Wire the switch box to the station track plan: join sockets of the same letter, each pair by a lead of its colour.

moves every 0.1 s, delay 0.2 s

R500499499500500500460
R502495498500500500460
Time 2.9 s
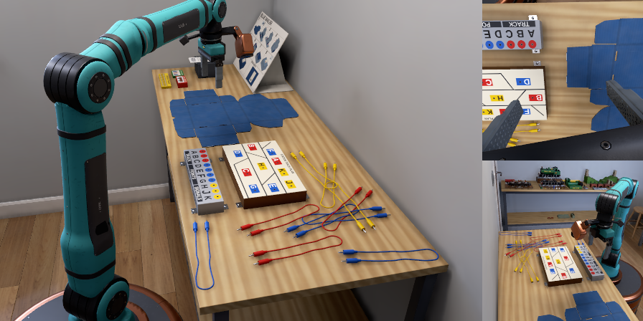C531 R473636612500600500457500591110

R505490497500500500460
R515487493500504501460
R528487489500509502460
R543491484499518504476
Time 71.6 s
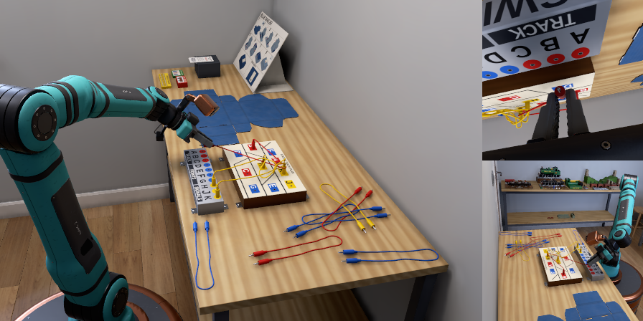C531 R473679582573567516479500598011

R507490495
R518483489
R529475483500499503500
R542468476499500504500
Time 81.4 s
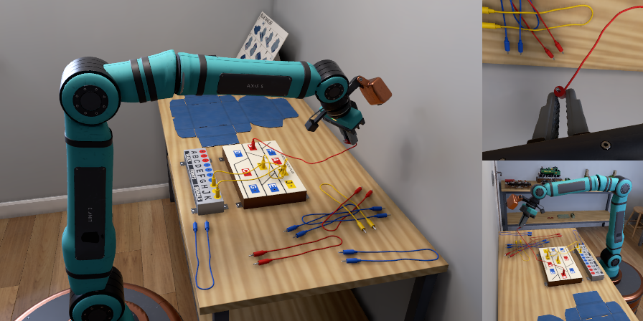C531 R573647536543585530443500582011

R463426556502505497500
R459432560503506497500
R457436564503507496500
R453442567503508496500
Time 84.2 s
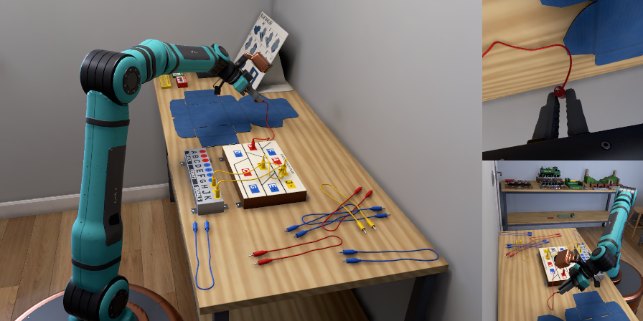C531 R517671645571569512482500598011

R507547486
R503532492
R501519495
R500510497
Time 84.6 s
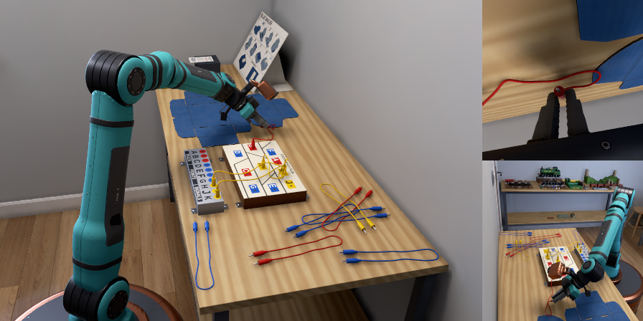C531 R522692639571569513482500598011

R500505498500500500511
hold
hold
hold
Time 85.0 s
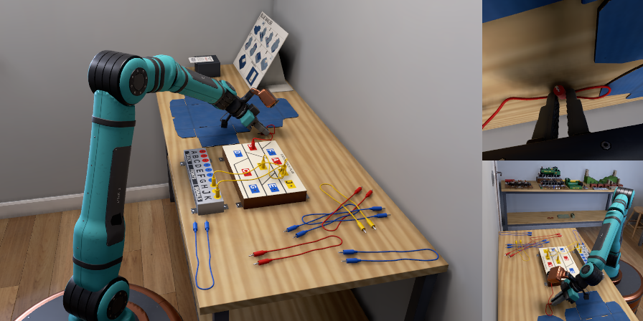C531 R522697638571569512482500598011

R499498499
R499493499
R499488499500500501500
R500486499499500504500
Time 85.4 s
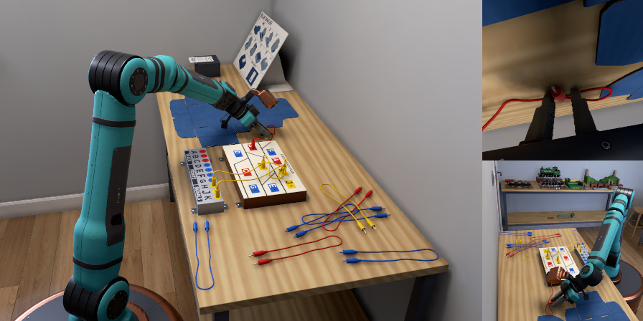C531 R522697638571569512482500598022

R501487499498500509500
R503489500497500516500
R504489499496500524500
R505487500494500531500
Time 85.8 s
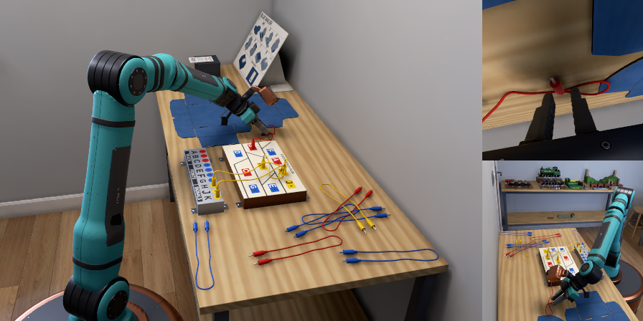C531 R522694638568572512482501598022

R505486501493500536500
R505485502493500540500
R505483502493500542500
R504483502493499543500
